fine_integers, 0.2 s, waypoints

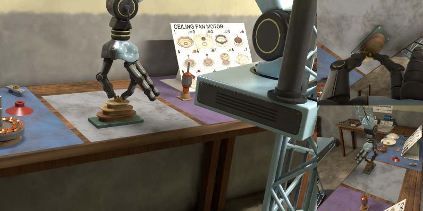R 519 158 102, -2 -1 -100, -89 -45 3, 20, tips 0 -24 176, 30 119 162, 0 19 178, -30 121 160. Camera -452 1152 540, 59 -74 -32, -75 -65 10
51914,15843,10232,26573,-16299,-189,2027,0,-2413,17604,3034,11862,16241,0,1944,17781,-3034,12123,15994

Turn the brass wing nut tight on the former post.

51933,15852,11918,26899,-15859,-78,2180,0,-2513,17604,3034,12031,16177,0,2035,17771,-3034,12115,16002
